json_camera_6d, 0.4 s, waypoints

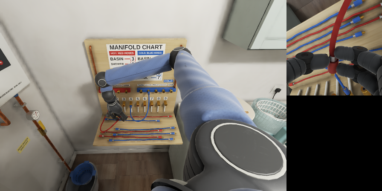R -174 169 970, 12 67 73, -87 -28 40, 8, tips 0 -19 159, 15 9 160, -15 14 162. Base. Head -48 37. Camera 965, 0 -80 -60
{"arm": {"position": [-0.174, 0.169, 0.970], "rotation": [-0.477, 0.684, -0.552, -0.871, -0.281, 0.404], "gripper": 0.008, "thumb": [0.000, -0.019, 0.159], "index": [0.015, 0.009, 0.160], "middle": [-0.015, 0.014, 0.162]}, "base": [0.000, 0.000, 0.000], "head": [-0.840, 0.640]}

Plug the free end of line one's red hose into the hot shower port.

{"arm": {"position": [-0.230, 0.089, 0.967], "rotation": [-0.239, 0.739, -0.629, -0.969, -0.146, 0.197], "gripper": 0.000, "thumb": [0.000, -0.003, 0.150], "index": [0.015, -0.003, 0.153], "middle": [-0.015, -0.001, 0.154]}, "base": [0.000, 0.000, 0.000], "head": [-0.840, 0.640]}
